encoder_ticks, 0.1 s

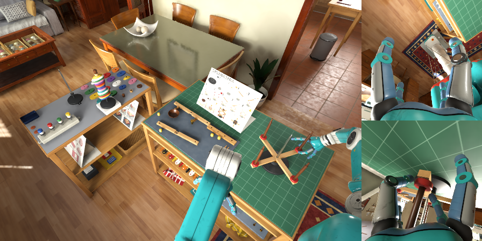R joints 31 87 -120 49 43 62 -29, 234 -738 84, 55 28 -79, -23 96 18, 47, tips 0 -31 123, 80 0 119, 0 30 123, -81 0 119. L joints 111 25 -65 74 -71 104 -13, 418 -13 493, 0 0 -100, -1 -100 0, 126, tips 0 73 123, 73 0 123, 0 -73 123, -73 0 123. Torso joints 556. Base. Camera 335 226 1133, 44 -49 -76, -76 -65 -2
2396,3043,682,2609,2542,2752,1722,47,0,-31,123,80,0,119,0,30,123,-81,0,119,3313,2327,1307,2887,1241,3234,1896,126,0,73,123,73,0,123,0,-73,123,-73,0,123,556,0,0,2048

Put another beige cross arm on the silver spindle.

2396,3043,682,2609,2543,2753,1721,51,0,-32,123,93,0,111,0,33,123,-92,0,112,3313,2327,1307,2887,1241,3234,1896,126,0,73,123,73,0,123,0,-73,123,-73,0,123,557,0,0,2048
